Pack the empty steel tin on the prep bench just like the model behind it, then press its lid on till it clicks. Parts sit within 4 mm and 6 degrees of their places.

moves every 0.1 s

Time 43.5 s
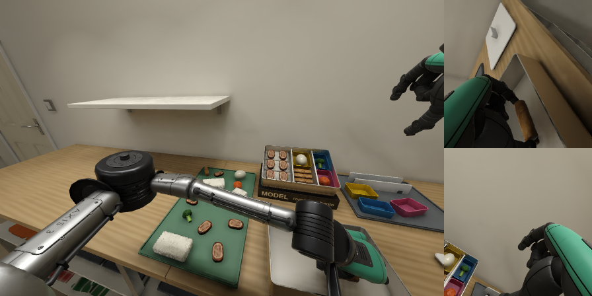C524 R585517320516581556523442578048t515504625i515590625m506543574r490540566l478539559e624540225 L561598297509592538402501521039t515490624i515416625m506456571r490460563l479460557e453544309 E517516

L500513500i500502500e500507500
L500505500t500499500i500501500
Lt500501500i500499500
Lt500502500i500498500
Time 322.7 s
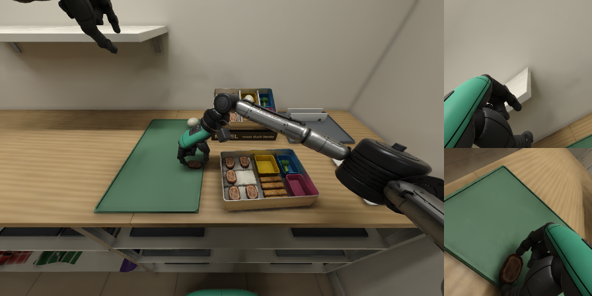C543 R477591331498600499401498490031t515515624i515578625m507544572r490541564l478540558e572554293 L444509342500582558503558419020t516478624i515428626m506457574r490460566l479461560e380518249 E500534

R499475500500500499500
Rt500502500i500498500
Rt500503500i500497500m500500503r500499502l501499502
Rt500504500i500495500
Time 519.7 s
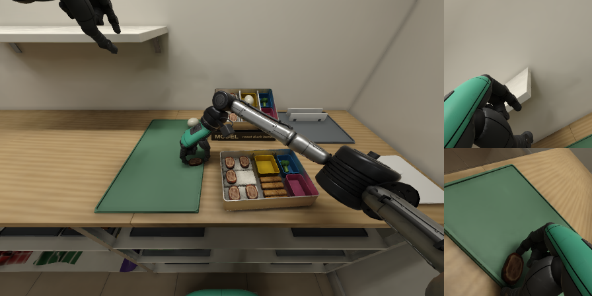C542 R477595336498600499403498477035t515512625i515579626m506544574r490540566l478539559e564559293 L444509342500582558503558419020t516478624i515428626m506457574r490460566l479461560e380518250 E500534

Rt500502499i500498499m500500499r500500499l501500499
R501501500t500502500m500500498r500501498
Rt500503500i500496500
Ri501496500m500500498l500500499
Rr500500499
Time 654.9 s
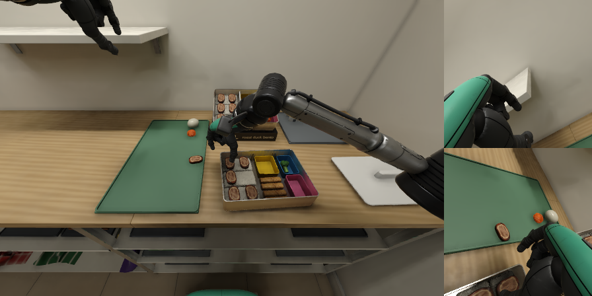C542 R498577328500600498422501563042t515508624i515585625m506544574r490540566l478539559e594552285 L444510342499581558503558419020t516478624i515428626m506457574r490460566l479461560e380518250 E500534

R473500514500472501500
R474500515500473501500
R473500514501473501500
R473500513501473501500
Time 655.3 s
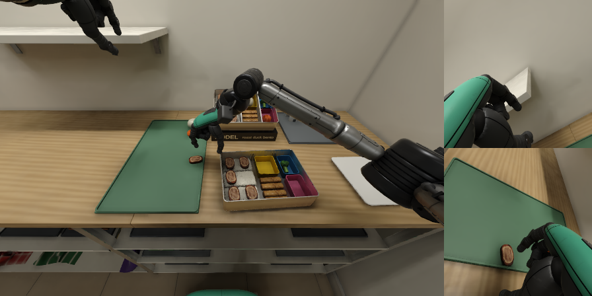C542 R487577334500600498404500528042t515508624i515585625m506544574r490540566l478539559e581552290 L444510342499582558503558419020t516478624i515428626m506457574r490460566l479461560e380518250 E500534

R475501513500474500500
R479504512500477500500
R482506509501480500500
R488508506501484501500
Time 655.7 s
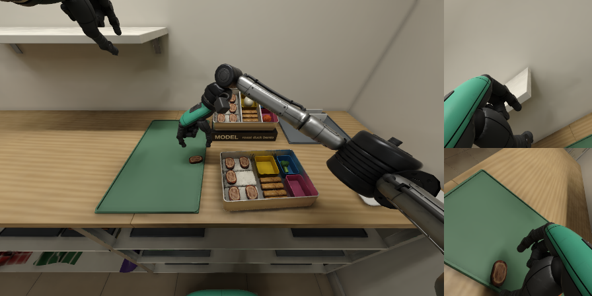C542 R478578338500600498400500495042t515508624i515585625m506544574r490540566l478539559e566551295 L444510342499582558503558419020t516478624i515428626m506457574r490460566l479461560e380518250 E500534

R494507503500489501500
R498505501500494500500
hold
hold
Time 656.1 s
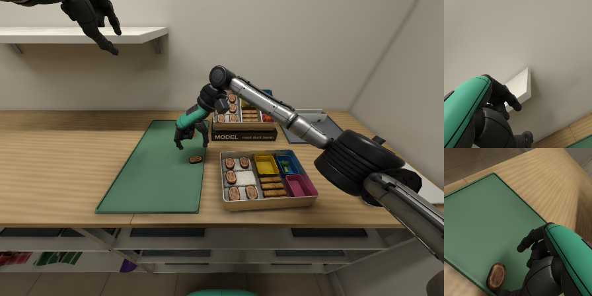C542 R476581339500600498401500484042t515508624i515585625m506544574r490540566l478539559e561551295 L444510342500582558503558419020t516478624i515428626m506457574r490460566l479461560e380518250 E500534

hold
R503506500501499501500
R505512500501497502500
R505519500500497502500
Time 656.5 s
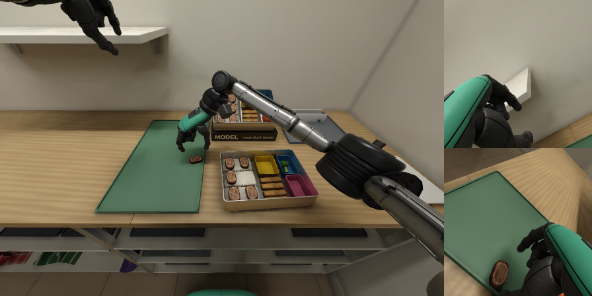C542 R477584339498600499402498482042t515508624i515585625m506544574r490540566l478539559e562553295 L444510342500582558503558419020t516478624i515428626m506457574r490460566l479461560e380518250 E500534

R502521501e503508498
R500524500e502508498
R500522500
R500517499
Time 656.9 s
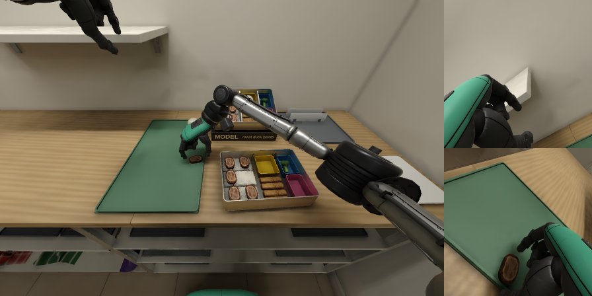C542 R477593339498600498402498481042t515508624i515585625m506544574r490540566l478539559e563556293 L444510342500582558503558419020t516478624i515428626m506457574r490460566l479461560e380518250 E500534

R500512500
R500506500
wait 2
Rt500503500i500497500
Rt500505500i500495500
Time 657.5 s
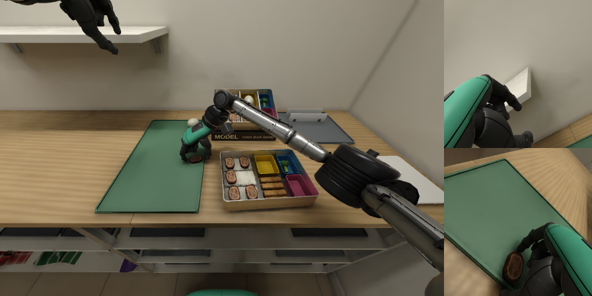C542 R477595339498600499402497481041t515508624i515585625m506544574r490540566l478539559e563558293 L444510342500582558503558419020t516478624i515428626m506457574r490460566l479461560e380518250 E500534

hold
Rt500504500i500495500
Rt500503500i500495500
Rt500503500i500495500
Rt500503500i500495500
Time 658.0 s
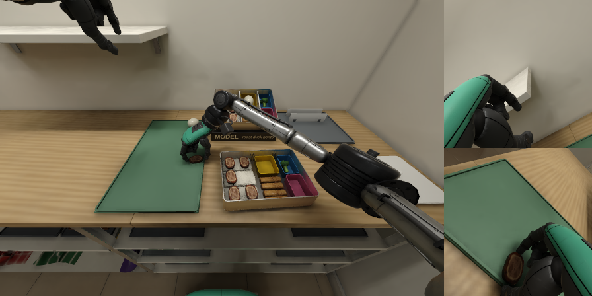C542 R477595339498600499402497481033t515514625i515580625m506544574r490540566l478539559e563558293 L444510342500582558503558419020t516478624i515428626m506457574r490460566l479461560e380518250 E500534

Rt500499500i500499500
Rt500501500i500498500m500500499r500500499
Rt500502500i501497500m500500498r500500498l501500499
hold
Rm500500498l500501498
Ri500497500r500501499
R500499500
R500494500
R500488500500500499500
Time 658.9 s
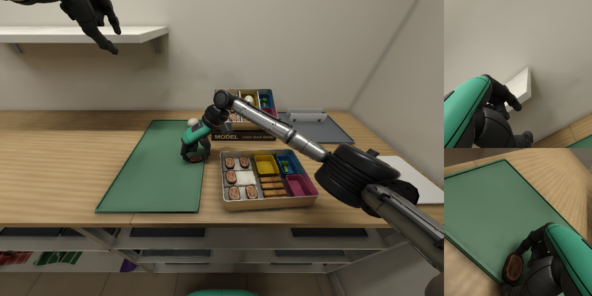C542 R477594339498600498402498481032t515515625i515579626m507544572r491541564l478540557e563558293 L444510342500582558503558419020t516478624i515428626m506457574r490460566l479461560e380518250 E500534

R500479500
R500474499501500499500t500502500i500497500
R500481499i500497500
Rt500502500
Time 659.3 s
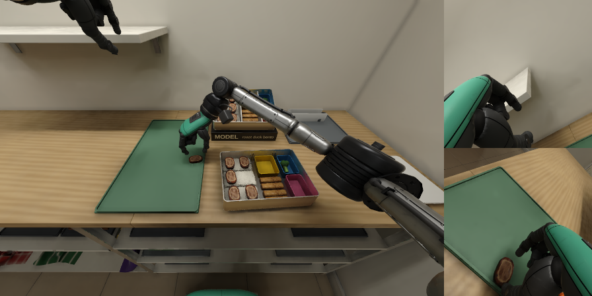C542 R477586339499600500402499481028t515517625i515576626m507544572r491541564l478540557e563554294 L444510342500582558503558419020t516478624i515428626m506457574r490460566l479461560e380518250 E500534

Rt500503500i500496500m500500503r500499503l500499502
R500500500t500505500i500494500
Ri500494500
Rt500505500i500494500
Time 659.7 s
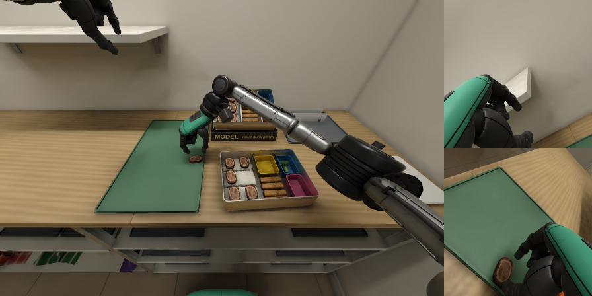C542 R477586339499600499402499481021t516521625i515570626m507544574r491540566l478539559e563554294 L444510342500582558503558419020t516478624i515428626m506457574r490460566l479461560e380518250 E500534

Rt500505500i500494500
Rt499505500i500494500
R500497500t499505500i500494500
R500492500t500505500i501494500
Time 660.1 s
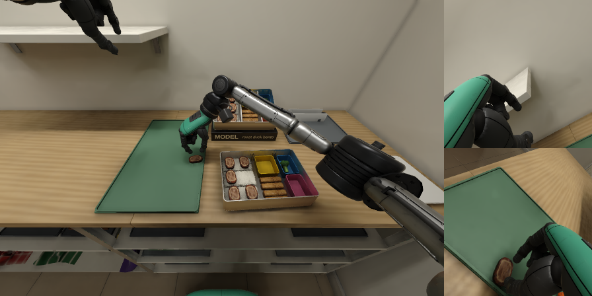C542 R477586339499600499402499481012t515527625i515563626m507544574r491540566l478539559e563554294 L444510342500582558503558419020t516478624i515428626m506457574r490460566l479461560e380518250 E500534

R500487500t500505500i501494500
R500483499t500503500
R498486500500499500500t500495500i499509500
R496493500500497500500t500488500i499516500
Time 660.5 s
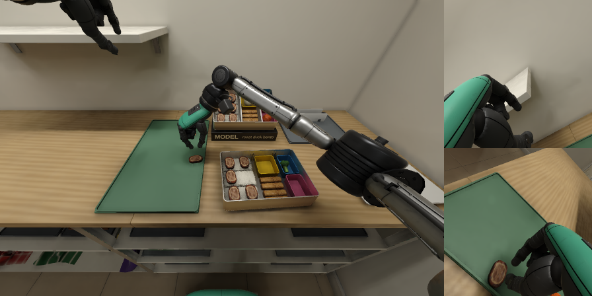C542 R477580339499600499402499481007t515530625i516559626m507544574r491540566l478539559e562551295 L444510342500582558503558419020t516478624i515428626m506457574r490460566l479461560e380518250 E500534

R496499500499496500500t500484500i499521500
Rt500483500i500519500
Ri500512499
hold
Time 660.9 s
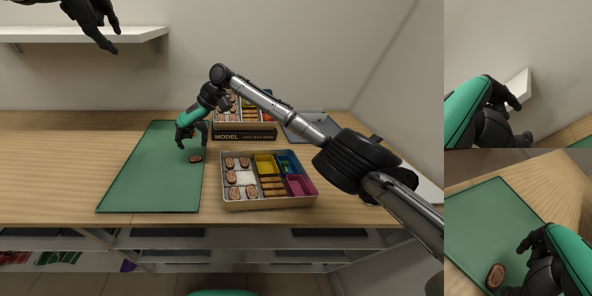C542 R476580339499600498403499477037t515511625i515583626m507544574r491540566l478539559e560551295 L444510342500582558503558419020t516478624i515428626m506457574r490460566l479461560e380518250 E500534

hold
hold
hold
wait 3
R502506501500501500500
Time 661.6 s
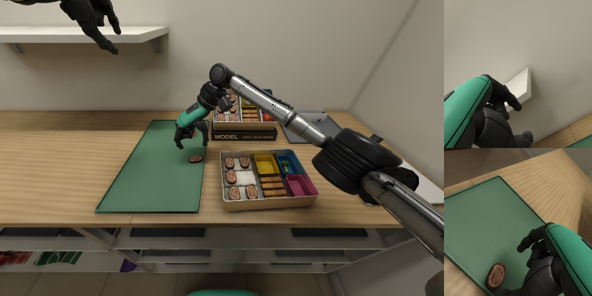C542 R476580339499600499403499478041t515509625i515585625m507544574r491540566l478539559e560551295 L444510342500582558503558419020t516478624i515428626m506457574r490460566l479461560e380518250 E500534

R504512501500501501500
R504519500500501501500
R502522500
R500524500
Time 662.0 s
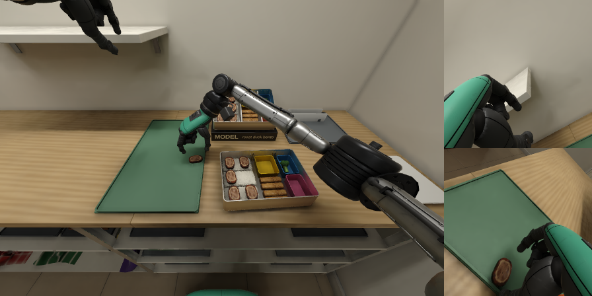C542 R477587340498600499402498479041t515509625i515585625m507544574r491540566l478539559e561554294 L444510342500582558503558419020t516478624i515428626m506457574r490460566l479461560e380518250 E500534

R500524500
R500519499
R500513500
R500505500
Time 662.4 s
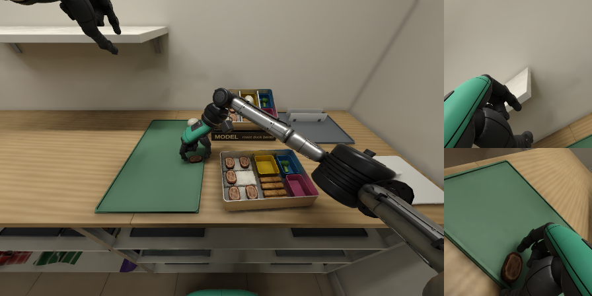C542 R477595340498600499402498479041t515509625i515585625m507544574r491540566l478539559e561558293 L444510342500582558503558419020t516478624i515428626m506457574r490460566l479461560e380518250 E500534

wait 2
R500500500
R500501500t500502499i500496500
Rt500504499i500494500
Rt500504500
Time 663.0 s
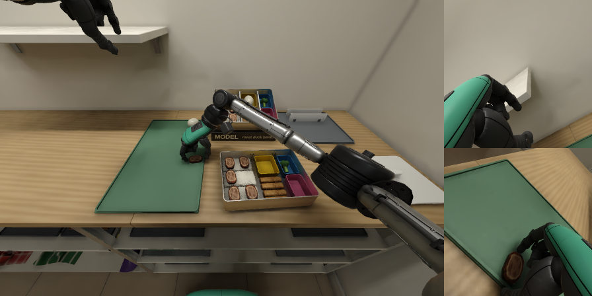C542 R477595340498600499402498479037t515511624i515583625m507544574r491540566l478539559e561559293 L444510342500582558503558419020t516478624i515428626m506457574r490460566l479461560e380518250 E500534

Rt500505500i500494500
Rt500504500i500495500
Rt500499500i500495500
Ri500495500
Ri500495500
hold
Ri500495500
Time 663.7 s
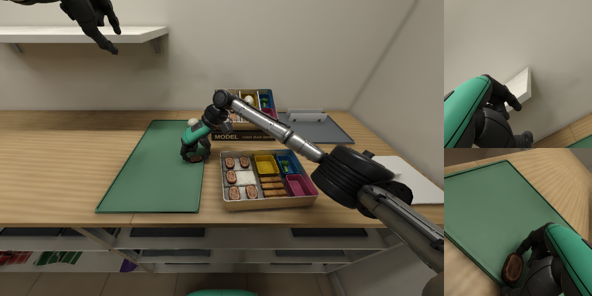C542 R477595340498600499402497479034t515513624i515579625m507544574r490540565l479539559e561559293 L444510342500582558503558419020t516478624i515428626m506457574r490460566l479461560e380518250 E500534

hold
Rt500502500i501498500
Rt500503500m500500498r499501498l501500499
hold
Ri500497500m500500498
Rr500500498l500500499
Rt500501500m500500499
R501500500
R501495500
R500488500
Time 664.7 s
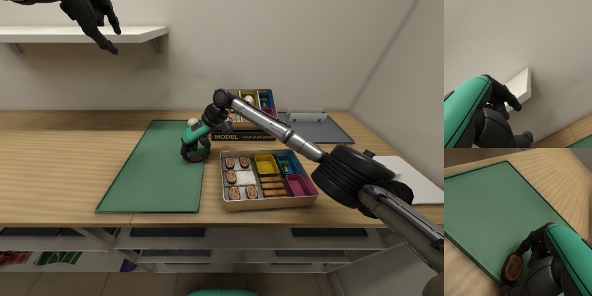C542 R477594340498600498402498479033t515514624i515579625m507544572r490540563l479539557e561558293 L444510342500582558503558419020t516478624i515428626m506457574r490460566l479461560e380518250 E500534

R500479500501500499500t500501500e501487504
R500473499t500502500i501497500
R500476500500500499500t500503500
R500487500i500498500
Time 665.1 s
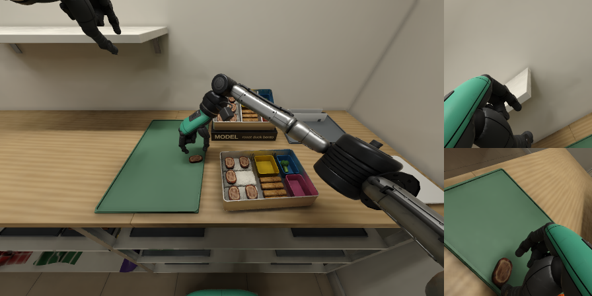C542 R477585340499600499402499479029t515516624i515576625m507544572r490540563l479539557e561553295 L444509342500581558503558419020t516478624i515428626m506457574r490460566l479461560e380518250 E500534

Rt500503500i500497500m500500503r500500503l500500502
Rt500505500i500495500
Ri500495500
Rt500504500i500495500
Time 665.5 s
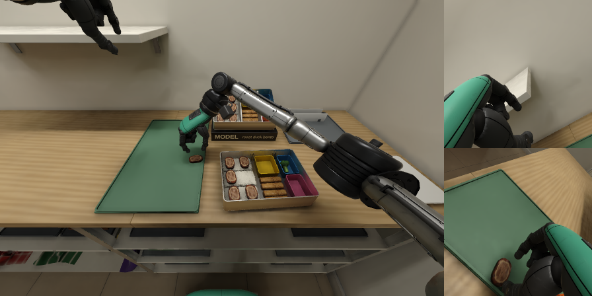C542 R477585340499600499402499479022t515520624i515571625m507544574r490540566l478539559e561553295 L444510342500582558503558419020t516478624i515428626m506457574r490460566l479461560e380518250 E500534

Rt500504500i500495500
Rt500504500i500495500
R500499500t500504500i500495500
R500496500t499504500i500495500
